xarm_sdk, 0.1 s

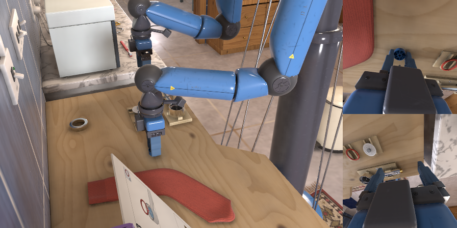R 394 -244 112, 0 0 -100, 0 -100 0, 94. L 442 85 20, 0 0 -100, 0 -100 0, 32. Base. Camera 586 830 636, -22 -81 -55, -96 27 -2
right.set_servo_cartesian([394.3, -243.5, 112.0, -179.9, 0.0, 0.0])
right.set_gripper_position(850)
left.set_servo_cartesian([441.5, 85.2, 20.5, 180.0, 0.1, 0.0])
left.set_gripper_position(292)
base.move(0.0, 0.0, 0.0)

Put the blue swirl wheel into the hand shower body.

right.set_servo_cartesian([394.4, -243.5, 111.9, -179.9, 0.0, 0.1])
left.set_servo_cartesian([440.8, 85.3, 23.2, 180.0, 0.1, 0.0])
left.set_gripper_position(262)
base.move(-0.1, 0.0, 0.0)
